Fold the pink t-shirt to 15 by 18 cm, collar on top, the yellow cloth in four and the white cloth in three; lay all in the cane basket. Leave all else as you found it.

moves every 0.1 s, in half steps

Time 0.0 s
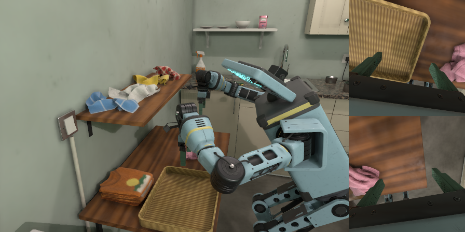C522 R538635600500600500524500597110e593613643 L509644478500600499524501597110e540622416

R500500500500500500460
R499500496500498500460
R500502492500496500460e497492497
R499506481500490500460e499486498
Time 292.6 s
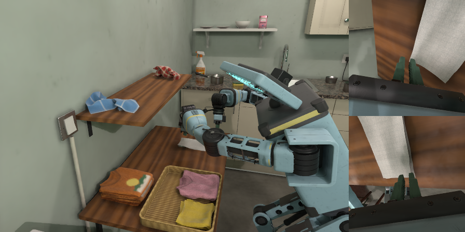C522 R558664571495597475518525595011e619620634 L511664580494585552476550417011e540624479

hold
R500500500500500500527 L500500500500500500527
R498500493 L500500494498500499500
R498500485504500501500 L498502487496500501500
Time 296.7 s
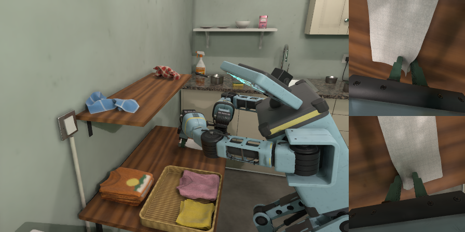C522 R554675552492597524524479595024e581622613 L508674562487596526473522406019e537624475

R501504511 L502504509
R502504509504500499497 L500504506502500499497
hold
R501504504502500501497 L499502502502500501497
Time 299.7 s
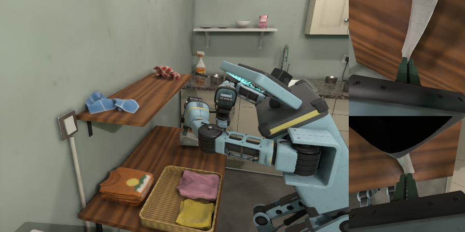C522 R556654554493596528506473596004e583596613 L510653557478594528490526404002e533615468

R502464494502484494500 L503464461502484501500
R498470493501482498500 L501470461500482500500
R496472491500480500500 L500474456501478498500
R496476486500478500500 L499476452501478498500
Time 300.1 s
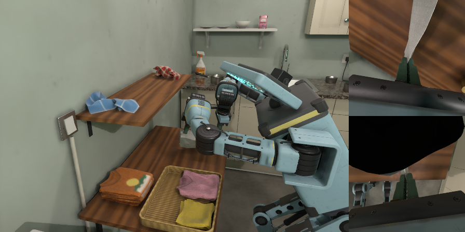C522 R556647553491596527492473596004e584592611 L510646548474593525504527404002e530612460

R493480481502478501500 L498478449499478498500
R493484481502480501500 L498484449499480498500
R494488484500482500500 L499488454501484498500
R496492486498486499500 L499492466500488500500
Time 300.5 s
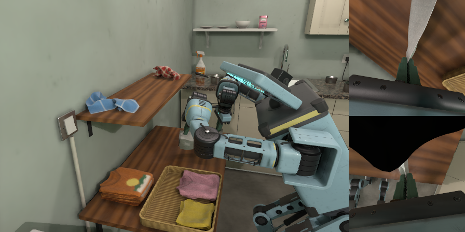C522 R554644549487596526478472593004e582590609 L509643537472593522517527405002e527611452

R496496491500492500500 L500496479498492499500
L499498489498496499500
L499500496
hold
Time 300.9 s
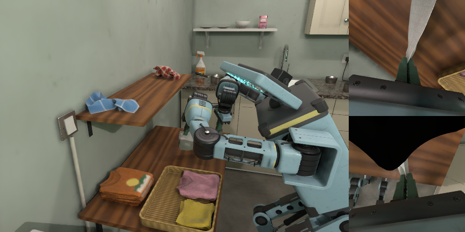C522 R554643548486596525476472593004e581590608 L509643535472594520520527406002e527610450

hold
R500500500
R499498498500498500500 L500498494500498500500
R496494493498494499500 L498496485500494500500
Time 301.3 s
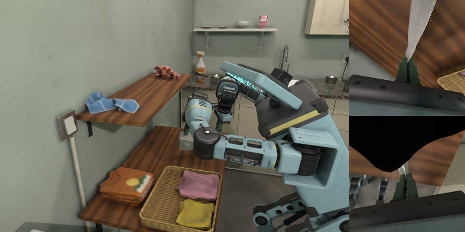C522 R554643548486596525475472593004e581590608 L509642534471594520521526406002e527610450

R493490488498490499500 L498490472501490498500e497488476
R490488483499486502500 L499486462501486498500
R488486476499482502500 L497484451502484499500
R485484473499480502500 L498484443501482498500
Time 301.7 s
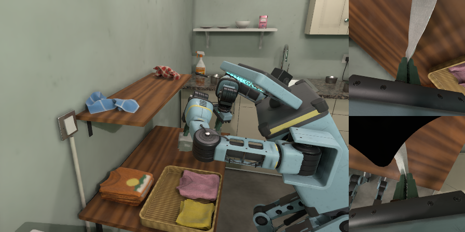C522 R551640543483596522465473589004e580589606 L509639525470594518531528409002e526609443

R481482472499480502500 L496484441501480498500
R482484470498480501500 L496484443501480498500
R482486470498480501500 L496486441501480498500
R482488470499480502500 L496488441501478498500
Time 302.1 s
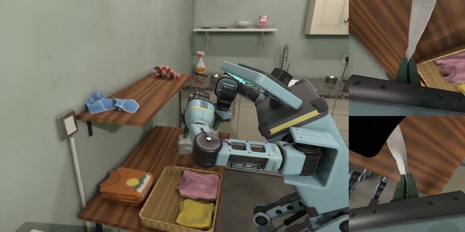C522 R547637537478596519452473583004e577588602 L508636512469594514545528415002e525608433

R480490467499480502500 L496490441501478498500
R479492465498480501500e488494478 L496492441499480498500e506482452
R479494465496480501500e493494488 L496496441499480498500e509470446
R479496465496480501500e486502477 L499494439499480496500e511480449
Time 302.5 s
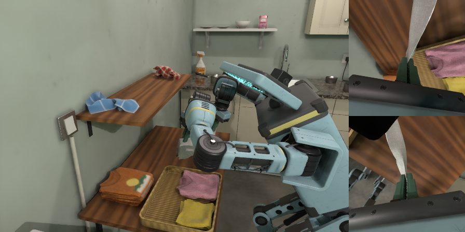C522 R542635529475596513440474575004e574587597 L507635499468594509558527424002e526605422

R475496464496480501500e484504477 L499496439499480496500e510486451
R474498461496480499500e484504477 L499496439499480498500e513474450
R474498461496480499500 L501498440499480498500e515482450
R472496459496478501500 L501496438499480498500e513496454
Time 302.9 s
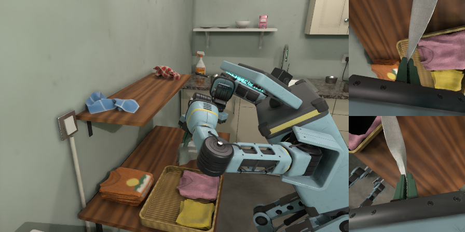C522 R536634521474596506429476566004e570587592 L507634486469595504570525433002e528601411

R471496458496478501500 L499498437497478495500e513502454
R471498458496480499500 L497498439497478495500e515498454
R471498456494480500500 L499498439499480498500e522482452
R471498456494480500500 L497498439499480498500e524480453
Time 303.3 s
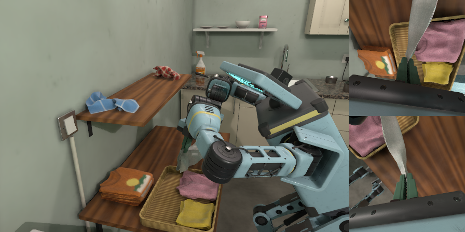C522 R530634512474596499419479555004e567589586 L506633472471596498580523445002e532599401

R472498454496480501500 L497498439499480498500e521494456
R472498454496480501500 L495498440499480498500e519500462
R472502452496482499500 L492502441499482496500
R474500453494484498500 L490502443499484496500
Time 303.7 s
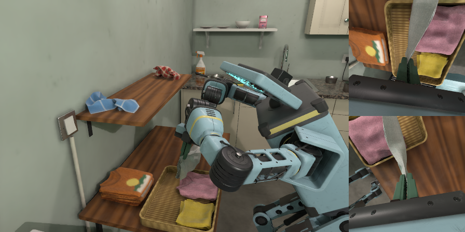C522 R524634502475596492412480543004e563591579 L505633459475597494588520457002e536599391

R475502451494488498500 L490502443499486496500
R475504451494490498500 L490504441497488497500
R473506449494488498500 L488506440499490498500
R474508447494488498500 L488508442499490496500
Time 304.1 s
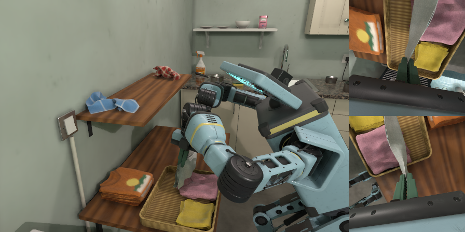C522 R518635491477596486408484536004e560594570 L502634446478597491592518465002e541601383

R474510445494490498500 L490510443499490496500
R476510445494490498500 L490510443499490496500
R477510450496490499500e495506453 L490510449499490496500e522504473
R481510457496492499500 L492510456499492498500
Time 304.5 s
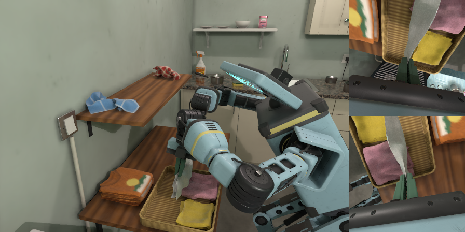C522 R512637479480596482405486529004e558597558 L500637435482598489595514472002e546604377

R486506471496494499500 L494506469500494500500
R490504483 L495504482500496500500
R496502491
R501500498 L499500498
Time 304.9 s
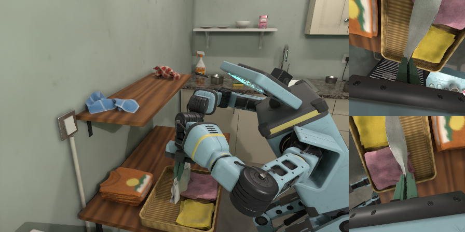C522 R511638476481596480405487528004e557598554 L499637431482598488595514474002e548604375

hold
hold
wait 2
R500504500 L502504501
R500508500 L502510501
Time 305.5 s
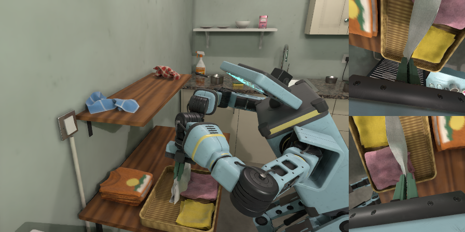C522 R511638476481596480405487528004e557598554 L499638431482598488595514474002e548604374

R500514500 L500520500501500498500
R500518500 L500526500
R500522500 L500530500
R502522501 L502528499
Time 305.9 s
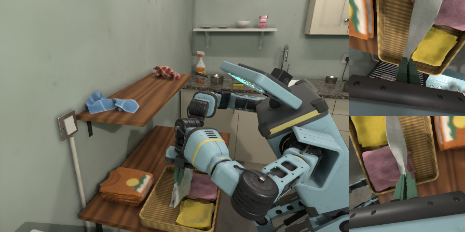C522 R511643476481596480405487528004e557600554 L499644431483598488596513474002e548607374

R506520500 L509526498
R515518498 L516520496
R524514495 L524516495
R531512492 L533516493
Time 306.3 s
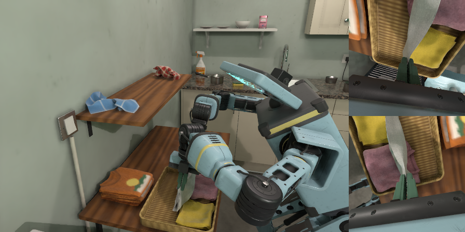C522 R515646475481596480405487528004e556602556 L503648430483598488595514474002e550609371

R536512492e498498506 L536516492
R538514492e500496506 L536516490
R533514493 L534516491
R529516494502500501500 L529518492502500501500
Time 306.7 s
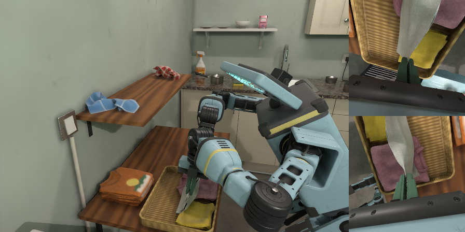C522 R522649473480596480405486528004e556602557 L511652428482598489595514474002e555610367

R527518493 L527518493
R527520493501500502500 L527520493501500502500
R526522495 L526520495
R526524495499500502500 L526520495499502502500
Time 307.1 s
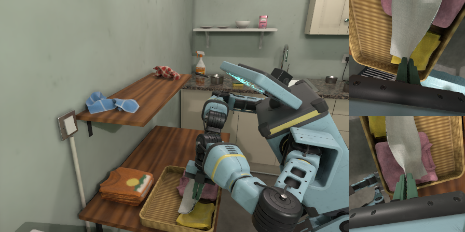C522 R528654472479596481405485528004e556604557 L517656427481598489595516473002e559612364

R524524495499502504500 L524522495499502502500
R523522494501502504500 L523522494501500504500
R523522494503502505500 L523522494502500507500
R522524496502502507500 L523522494502502507500
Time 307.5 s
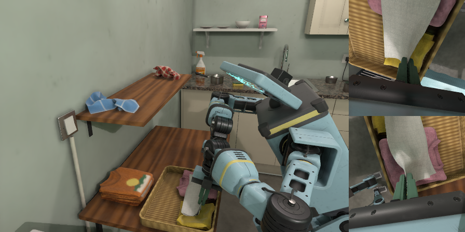C522 R533659470475595482406481529004e556605557 L522661425477597490594520473002e564614361

R520526495502502509500 L520522495502502507500
R520526495502502507500 L520522495502500507500
R518524495502500507500e500496492 L518522495502500507500
R516520496500500506500 L516518496502502507500
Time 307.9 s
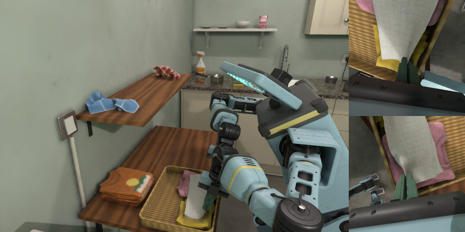C522 R537664469469594483408475529004e556606555 L526666424472596492593525472002e569615357

R509512498501502504500 L511514499
R504508499 L506508500501500502500
hold
R502502501
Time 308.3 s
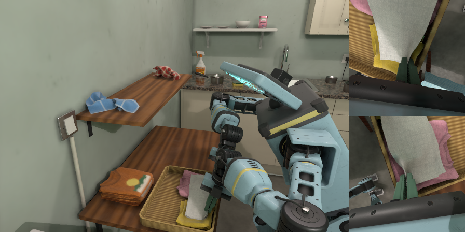C522 R538666469468593484408474530004e556606554 L527667424470595493592527472002e571616356

hold
hold
R500502500500500500515 L501500498500500500515
R502504499501498498507 L501500498500500500509
